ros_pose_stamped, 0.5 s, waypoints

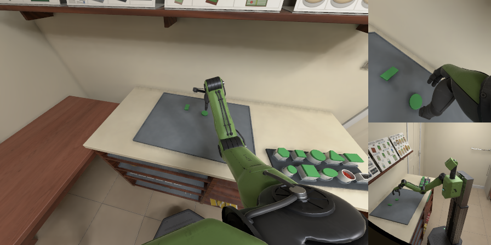R 649 -345 98, 0 0 -100, 85 -53 0, 64, tips 15 7 125, 24 86 125, 6 86 126, -10 40 66. Base. Head -18 48. Camera 125 -25 592, 64 -21 -74, -31 -95 0
pose: {position: {x: 0.6490, y: -0.3455, z: 0.0979}, orientation: {x: 0.874, y: 0.485, z: -0.002, w: 0.001}}
gripper: {position: 0.0637}
thumb: {thumb_x: 0.0153, thumb_y: 0.0072, thumb_z: 0.1246}
index: {index_x: 0.0239, index_y: 0.0857, index_z: 0.1254}
middle: {middle_x: 0.0065, middle_y: 0.0860, middle_z: 0.1258}
ring: {ring_x: -0.0099, ring_y: 0.0403, ring_z: 0.0659}
base: {forward: 0.0000, left: 0.0000, turn_left: 0.000}
head: {pan: -0.314, tilt: 0.839}

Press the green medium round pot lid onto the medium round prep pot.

pose: {position: {x: 0.6512, y: -0.3419, z: 0.0563}, orientation: {x: 0.870, y: 0.494, z: -0.001, w: 0.002}}
gripper: {position: 0.0636}
thumb: {thumb_x: 0.0154, thumb_y: 0.0066, thumb_z: 0.1246}
index: {index_x: 0.0239, index_y: 0.0854, index_z: 0.1255}
middle: {middle_x: 0.0064, middle_y: 0.0855, middle_z: 0.1258}
ring: {ring_x: -0.0099, ring_y: 0.0405, ring_z: 0.0657}
base: {forward: 0.0000, left: 0.0000, turn_left: -0.001}
head: {pan: -0.312, tilt: 0.840}
